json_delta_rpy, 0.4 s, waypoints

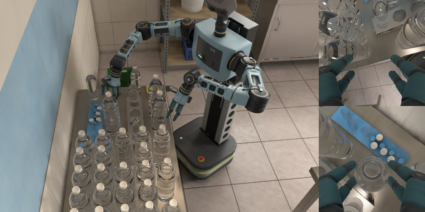R 633 -258 160, 42 8 -90, 18 -98 -1, 60, tips 19 -37 131, 19 39 131, -19 38 131, -19 -38 131. L 486 160 294, 41 -7 -91, -70 -66 -27, 71, tips 19 43 131, 19 -44 131, -19 -44 131, -19 44 131. Base. Camera 1128 911 1371, -41 -56 -72, -81 58 1

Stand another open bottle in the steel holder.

{"right": {"grip": 0.33, "thumb": {"thumb_x": 0.0, "thumb_y": 8.3, "thumb_z": -0.7}, "index": {"index_x": 0.0, "index_y": -12.0, "index_z": -0.8}, "middle": {"middle_x": 0.0, "middle_y": -12.1, "middle_z": -0.8}, "ring": {"ring_x": 0.0, "ring_y": 11.9, "ring_z": -0.8}}, "left": {"position": {"x": -0.1, "y": 0.0, "z": 0.0}, "thumb": {"thumb_x": 0.0, "thumb_y": -0.2, "thumb_z": 0.0}, "index": {"index_x": 0.0, "index_y": 0.4, "index_z": 0.0}, "middle": {"middle_x": 0.0, "middle_y": 0.3, "middle_z": 0.0}, "ring": {"ring_x": 0.0, "ring_y": -0.2, "ring_z": -0.1}}}
